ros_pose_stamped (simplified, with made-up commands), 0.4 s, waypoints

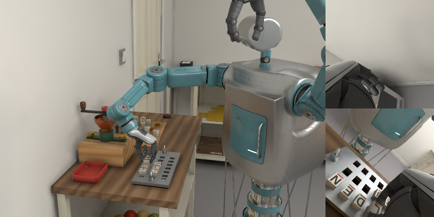R 497 -154 898, 0 1 -100, -76 65 1, 9, tips 15 30 124, 16 64 125, 6 45 63. L 451 300 1406, 0 0 -100, -100 0 0, 45, tips 15 -17 124, 21 -77 125, 4 -77 125. Base. Camera 985 899 1471, -45 -84 -30, -89 47 1
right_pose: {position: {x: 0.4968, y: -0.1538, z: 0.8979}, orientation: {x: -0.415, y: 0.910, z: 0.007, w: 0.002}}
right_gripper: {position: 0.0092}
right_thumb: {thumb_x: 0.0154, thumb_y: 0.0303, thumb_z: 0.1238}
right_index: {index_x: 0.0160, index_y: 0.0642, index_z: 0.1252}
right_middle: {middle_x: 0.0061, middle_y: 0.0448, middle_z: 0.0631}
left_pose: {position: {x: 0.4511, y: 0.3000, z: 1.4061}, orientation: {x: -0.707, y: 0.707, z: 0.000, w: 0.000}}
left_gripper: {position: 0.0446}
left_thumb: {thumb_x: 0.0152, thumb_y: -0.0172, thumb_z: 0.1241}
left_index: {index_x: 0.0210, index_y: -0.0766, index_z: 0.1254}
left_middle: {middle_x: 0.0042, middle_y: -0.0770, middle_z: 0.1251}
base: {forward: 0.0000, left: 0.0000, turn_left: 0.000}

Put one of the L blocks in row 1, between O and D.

right_pose: {position: {x: 0.4968, y: -0.1538, z: 0.8939}, orientation: {x: -0.416, y: 0.909, z: 0.007, w: 0.002}}
right_gripper: {position: 0.0000}
right_thumb: {thumb_x: 0.0162, thumb_y: 0.0412, thumb_z: 0.1209}
right_index: {index_x: 0.0174, index_y: 0.0532, index_z: 0.1223}
left_pose: {position: {x: 0.4502, y: 0.2996, z: 1.4069}, orientation: {x: -0.708, y: 0.707, z: 0.000, w: 0.000}}
left_gripper: {position: 0.0447}
left_thumb: {thumb_x: 0.0153, thumb_y: -0.0163, thumb_z: 0.1245}
left_index: {index_x: 0.0210, index_y: -0.0772, index_z: 0.1257}
left_middle: {middle_x: 0.0042, middle_y: -0.0774, middle_z: 0.1254}
base: {forward: 0.0003, left: 0.0004, turn_left: 0.000}
